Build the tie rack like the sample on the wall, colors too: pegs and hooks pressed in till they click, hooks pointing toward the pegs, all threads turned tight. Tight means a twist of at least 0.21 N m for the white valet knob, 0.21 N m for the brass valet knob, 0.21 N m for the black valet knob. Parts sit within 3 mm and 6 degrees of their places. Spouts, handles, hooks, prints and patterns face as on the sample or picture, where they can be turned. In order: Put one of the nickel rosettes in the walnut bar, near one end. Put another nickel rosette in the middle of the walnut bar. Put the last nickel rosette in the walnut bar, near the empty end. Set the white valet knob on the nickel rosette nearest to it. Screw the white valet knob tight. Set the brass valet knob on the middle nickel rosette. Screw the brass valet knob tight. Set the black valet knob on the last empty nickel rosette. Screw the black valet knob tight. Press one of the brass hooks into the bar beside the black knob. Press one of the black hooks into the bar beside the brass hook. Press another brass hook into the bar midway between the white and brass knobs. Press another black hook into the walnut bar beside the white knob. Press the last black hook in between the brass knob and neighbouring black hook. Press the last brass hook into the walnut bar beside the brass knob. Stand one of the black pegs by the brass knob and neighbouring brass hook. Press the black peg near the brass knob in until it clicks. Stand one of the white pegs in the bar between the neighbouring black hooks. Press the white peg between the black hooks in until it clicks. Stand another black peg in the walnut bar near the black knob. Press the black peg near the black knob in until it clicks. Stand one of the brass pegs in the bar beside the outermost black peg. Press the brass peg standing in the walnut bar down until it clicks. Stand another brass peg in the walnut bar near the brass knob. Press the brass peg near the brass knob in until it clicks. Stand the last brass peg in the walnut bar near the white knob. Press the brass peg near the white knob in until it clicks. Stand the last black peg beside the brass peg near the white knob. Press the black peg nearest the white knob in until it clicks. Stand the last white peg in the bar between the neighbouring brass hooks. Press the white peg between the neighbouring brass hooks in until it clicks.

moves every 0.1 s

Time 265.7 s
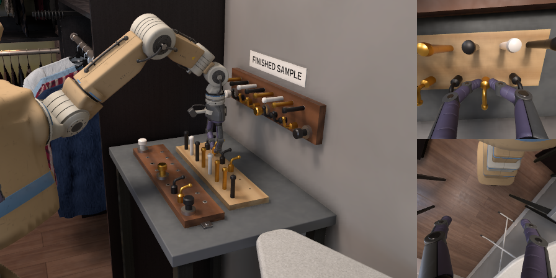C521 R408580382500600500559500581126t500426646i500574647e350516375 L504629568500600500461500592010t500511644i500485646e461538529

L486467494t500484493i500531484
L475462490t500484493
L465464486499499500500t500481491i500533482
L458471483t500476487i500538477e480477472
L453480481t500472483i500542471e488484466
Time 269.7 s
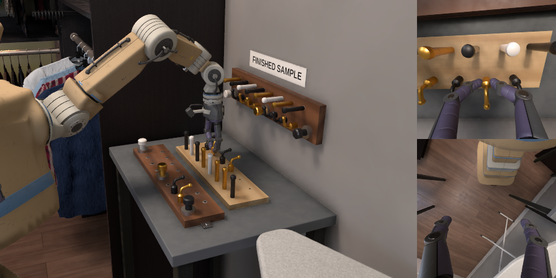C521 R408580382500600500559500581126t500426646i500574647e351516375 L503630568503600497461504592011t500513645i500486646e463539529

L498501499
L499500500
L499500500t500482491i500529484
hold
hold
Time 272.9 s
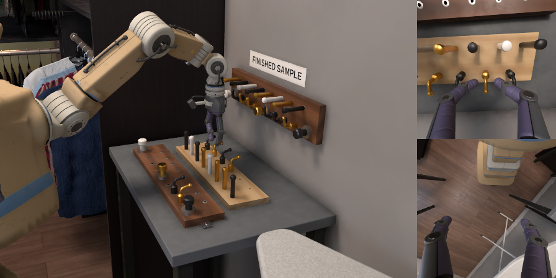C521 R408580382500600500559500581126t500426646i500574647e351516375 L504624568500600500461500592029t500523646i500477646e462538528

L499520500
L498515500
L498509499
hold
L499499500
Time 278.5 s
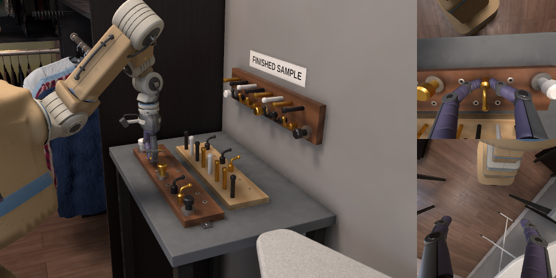C521 R407580381500600500559500581126t500426646i500574647e351517375 L456632549502600497460503591010t500511644i500485645e457528507

L500504500t500463473i500552457
L500499500
L500497500
L500496500
hold
hold
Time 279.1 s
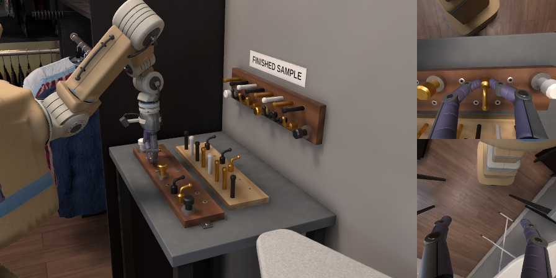C521 R408580382500600500559500581126t500426646i500574647e351517375 L456632549501600497459503591010t500511644i500485645e457528506

L499498500t500479489i500532483
L500499500t500500499i500501500
Lt500502500i500498500
L499497500t500503500i500496500
L499489500t500506500i500495500
L500479501500501499500t500508501i500494501
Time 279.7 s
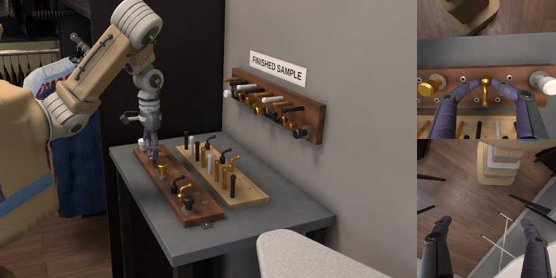C521 R408580382500600500559500581126t500426646i500574647e351517375 L456629550501600497460503591021t500517645i500480646e456527505

L505467505500505499500t500507501i500497501e482486491
L511460510500509500500t500504501e482486495
L523467520500513501500e491493508
L535479529501517501500
L540490533501519500500
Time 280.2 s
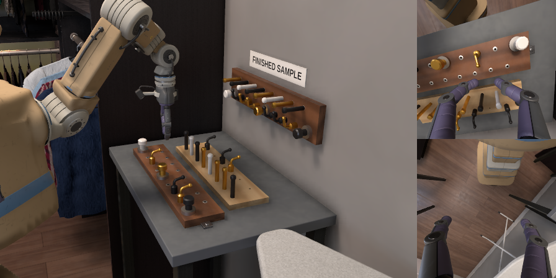C521 R408580382500600500559500581126t500426646i500574647e351517375 L469614560500600498482502598029t500523646i500478646e450523508

L540495533501520499500
L540499533501520499500
L541501532501520499500
L540506532501519498500
L536510529501517498500
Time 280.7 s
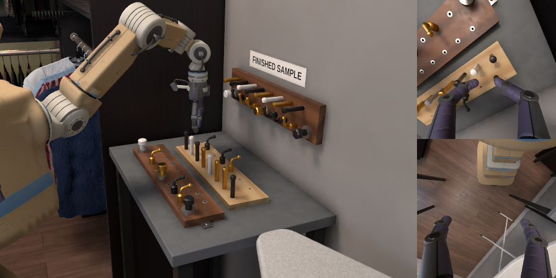C521 R408580382500600500559500581126t500426646i500574647e351517375 L492615577499600499519501598029t500523646i500478646e455532530

L525514521501512498500
L513515511501508498500
L505509504501504499500
L501503501
hold
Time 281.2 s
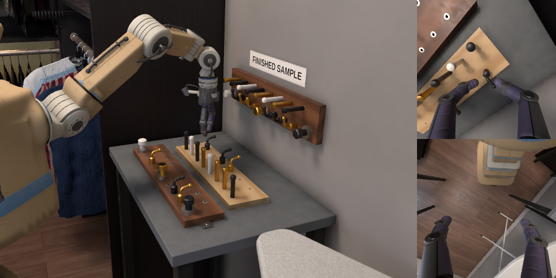C521 R408580382500600500559500581126t500426646i500574647e350517375 L498621581500600500529500596029t500523646i500478646e458540537

L498499500
L498500500
L499506500
L500514500
L500520500
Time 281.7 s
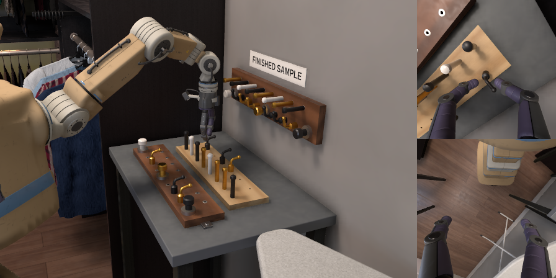C521 R408580382500600500559500581126t500426646i500574647e351517375 L498625582500600500529500596029t500523646i500478646e460541538

L498520499
L498515499
L499509499
L498503500
L498500500
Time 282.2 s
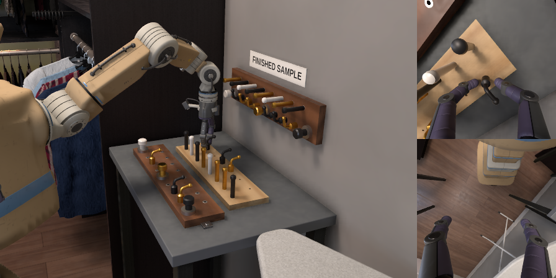C521 R408580382500600500559500581126t500426646i500574647e350517375 L498632582500600500529500596029t500523646i500478646e463545537

hold
Lt500496500i500505500
hold
Lt500496500
Lt500496500i500505500
Lt500496500i500505500
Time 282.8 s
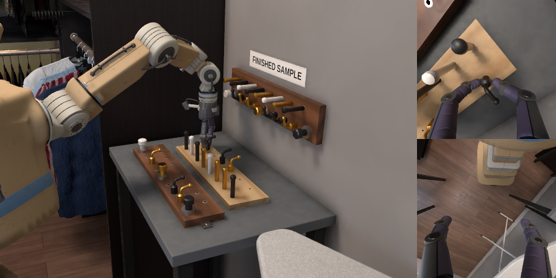C521 R408580382500600500559500581126t500426646i500574647e351517375 L498632582500600500529500596019t500518646i500483646e463545537

Lt500496500
Lt500496500i500499500
Lt500493497i500513495
Lt500477488i500536479
Lt500465477i500551459
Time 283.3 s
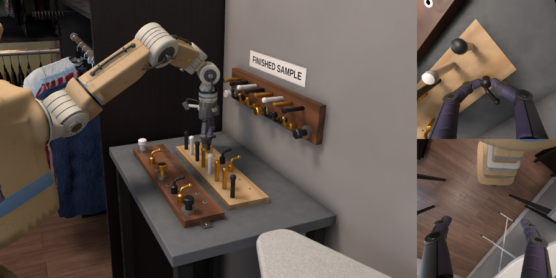C521 R408580382500600500559500581126t500426646i500574647e351517375 L498632582500600500529500596012t500514645i500486646e463545537

L498497500t500462473i500552453
L498494500t500462473i500552454
L498491500
L498485499
L496478498t500464474
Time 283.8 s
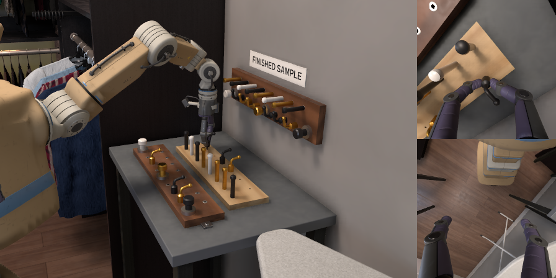C521 R408580382500600500559500581126t500426646i500574647e350517375 L498629582500600500529500596010t500513644i500486646e462543537

L487469494500499500500
L475464489
L465467484499500500500
L459475480
L455487479499500501500
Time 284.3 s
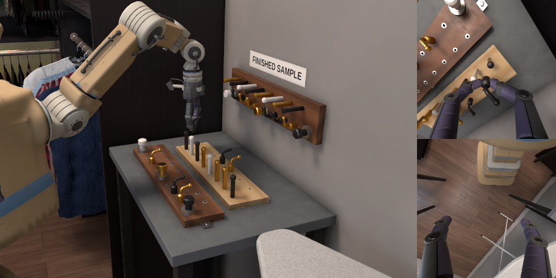C521 R408580382500600500559500581126t500426646i500574647e351517375 L484614575501600500528500596010t500512644i500486646e455530526

L453495479
L452498478498500501500
L451500477
L452505478
L458510480499500502500
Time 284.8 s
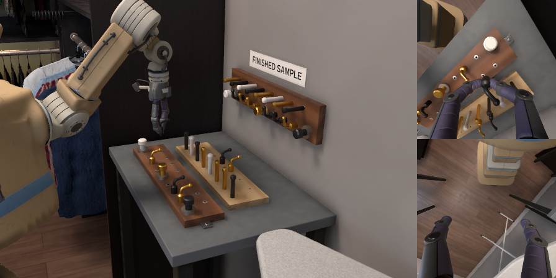C521 R408580382500600500559500581126t500426646i500574647e351517375 L459614564501600498528502596010t500512644i500486646e455526511

L471515487
L485516494499500501500
L493510498
hold
hold
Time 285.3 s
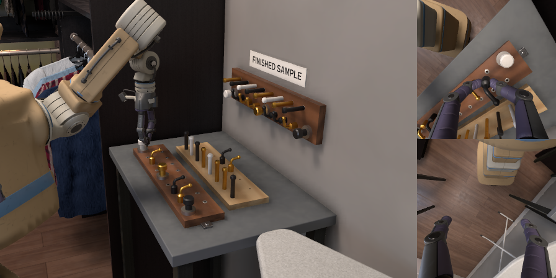C521 R408580382500600500559500581126t500426646i500574647e351517375 L452620561500600497527503596010t500512644i500486646e457529511

hold
L499509500500502500500
L499518501500504500500
L499519501500503500500
L499515500
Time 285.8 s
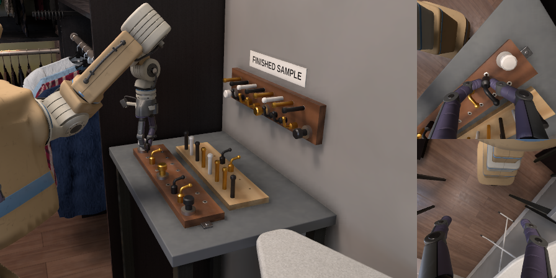C521 R408580382500600500559500581126t500426646i500574647e351517375 L452626561499600497531503595010t500512644i500486646e461532513

L498509499
L498504499
L499502500
L499502500t500464475i500553453
hold
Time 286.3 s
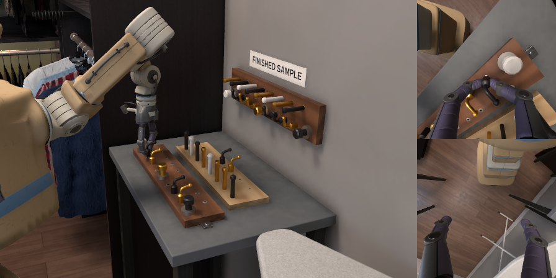C521 R408580382500600500559500581126t500426646i500574647e351517375 L452630561499600497531503595010t500512644i500486646e462534515

hold
hold
L499502500
L499506500
L498507500
L498508499e501502504
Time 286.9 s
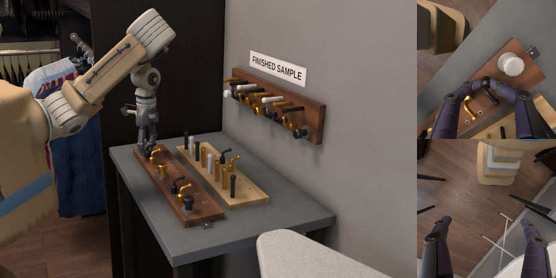C521 R408580382500600500559500581126t500426646i500574647e351516375 L452632561499600497531503595010t500512644i500486646e463535516

L499509499
L499510499t500464475i500553455
hold
hold
L499505499
L499500499
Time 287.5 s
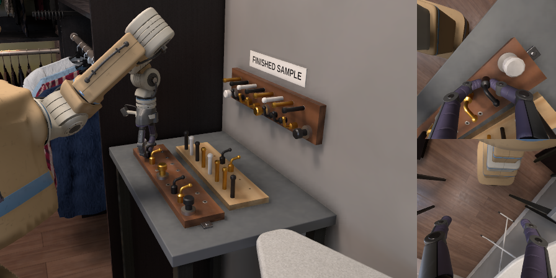C521 R408580382500600500559500581126t500426646i500574647e351517375 L452632561499600497531503595010t500512644i500486645e462534516

L499498499
L499497499
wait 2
L499499499t500471482i500544469
Lt500489495i500518493
Lt500501500i500499500
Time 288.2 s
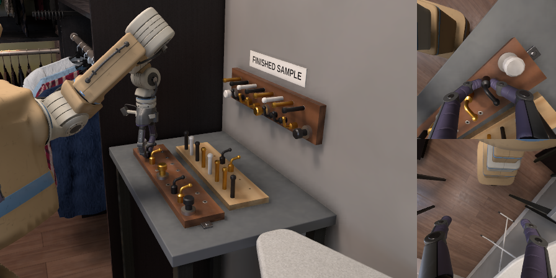C521 R408580382500600500559500581126t500426646i500574647e351516375 L452632561499600497531503595011t500514644i500486646e462534515

L499497500t500503500i500497500
L499490500t500504500i500495500
L500480500t500507501i500493500
L504469499t500507501
L511462499t500504501
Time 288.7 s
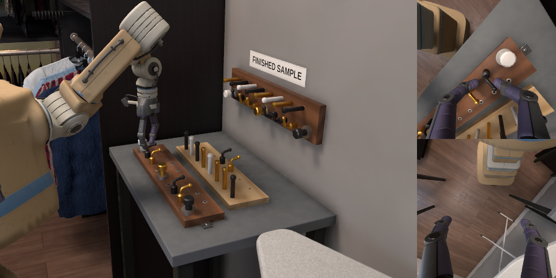C521 R408580382500600500559500581126t500426646i500574647e351516375 L454622560499600497531503595027t500522645i500478646e459531512

L526467497t500502501i500499500
L539479496501500500500
L547488496
L548494495500499499500
L549497495
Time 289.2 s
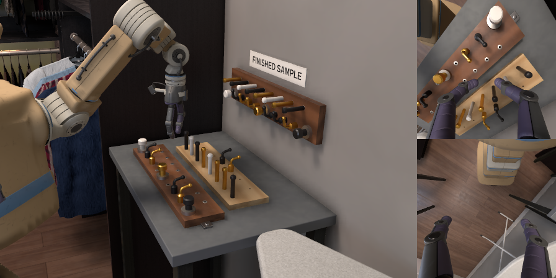C521 R408580382500600500559500581126t500426646i500574647e351516375 L477613558499600498530502595029t500523646i500477646e457528508

L549498495501499498500
L549500495
L548502495
L547507495501499499500
L543511496
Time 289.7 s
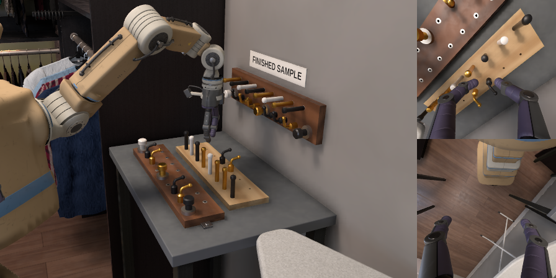C521 R408580382500600500559500581126t500426646i500574647e351516375 L503616555499600500529500596029t500523646i500477646e461533515

L530514497
L515514498
L504508499
L500502500
hold
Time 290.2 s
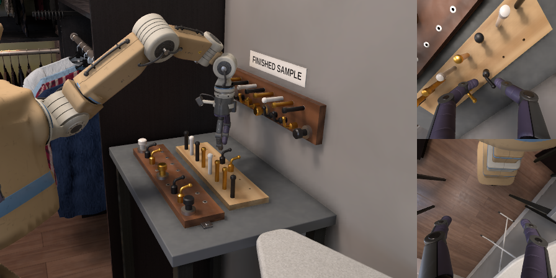C521 R408580382500600500559500581126t500426646i500574647e350516375 L510621554500600500529500596029t500523646i500477646e465538518

hold
L499507500
L499515500500499499500
L499520500
L498520500500500500500
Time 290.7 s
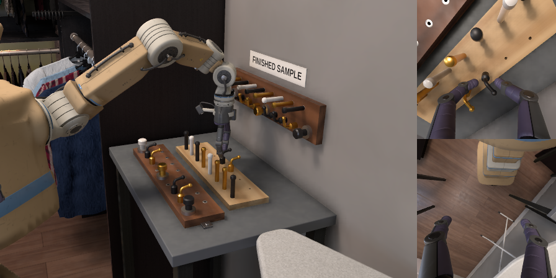C521 R408580382500600500559500581126t500426646i500574647e351516375 L510628554500600500528500596029t500523646i500477646e467541518

L498515499
L498509499
L499503500
hold
hold
Lt500495500i500504500
